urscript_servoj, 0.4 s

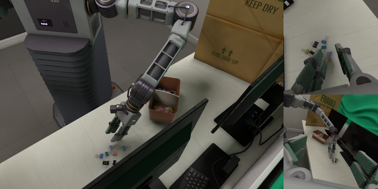R joints 48 27 -22 99 -66 85 -51, 530 -35 390, -21 94 -25, 96 25 11, 112. L joints 59 87 -76 113 -78 43 -33, 538 360 81, 39 -45 -81, -75 -66 0, 34. Torso joints 257. Camera 925 502 833, -63 -5 -77, -11 99 2
servoj([0.8425, 0.4654, -0.3884, 1.7317, -1.1513, 1.4885, -0.8970]) # right
rq_move(0) # right
servoj([1.0319, 1.5227, -1.3195, 1.9719, -1.3681, 0.7479, -0.5747]) # left
rq_move(178) # left
set_torso([0.257])

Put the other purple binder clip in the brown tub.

servoj([0.8414, 0.4659, -0.3876, 1.7349, -1.1508, 1.4875, -0.8959]) # right
servoj([1.0178, 1.3765, -1.3149, 1.8381, -1.3301, 0.7666, -0.7099]) # left
